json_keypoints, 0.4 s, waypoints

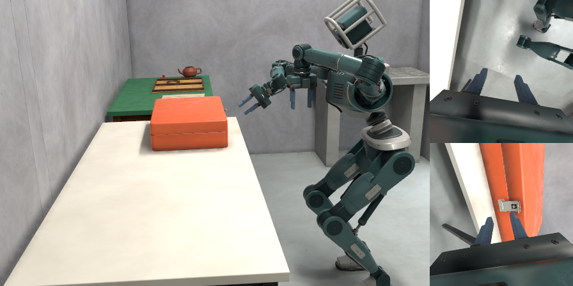R 522 -120 112, 82 5 -58, 57 5 82, 36. L 337 253 208, 0 0 -100, -98 -18 0, 59. Base. Camera 789 2173 688, -5 -95 -31, -100 7 -3
{"right": {"points": [423.7, -126.4, 180.7, 505.5, -121.2, 88.7, 537.8, -118.6, 134.6]}, "left": {"points": [337.0, 253.4, 327.9, 298.1, 245.9, 208.0, 375.7, 260.0, 207.9]}, "base": [0.0, 0.0, 0.000]}

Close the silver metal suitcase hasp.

{"right": {"points": [396.4, -132.9, 191.1, 466.9, -126.1, 85.9, 516.4, -120.4, 151.8]}, "left": {"points": [337.0, 253.2, 327.9, 293.5, 245.0, 208.0, 380.4, 260.7, 207.9]}, "base": [0.1, 0.0, 0.000]}
